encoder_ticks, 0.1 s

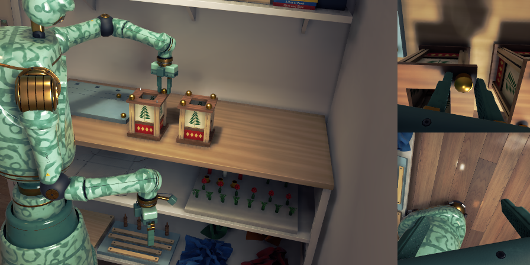R joints 6 -1 11 102 136 123 126, 371 -297 680, 0 0 -100, 0 -100 0, 110. L joints 108 42 -105 87 127 -98 124, 548 255 972, 0 0 -100, 77 -63 0, 35. Torso joints 306. Base. Camera 180 -1328 1625, 29 84 -47, 95 -29 6
2114,2032,2177,3208,3600,3448,3479,110,3272,2530,857,3043,3492,933,3461,35,306,0,0,2048

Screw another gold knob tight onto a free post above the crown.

2114,2032,2177,3208,3600,3448,3479,110,3302,2524,811,3044,3504,964,3707,35,306,0,0,2048
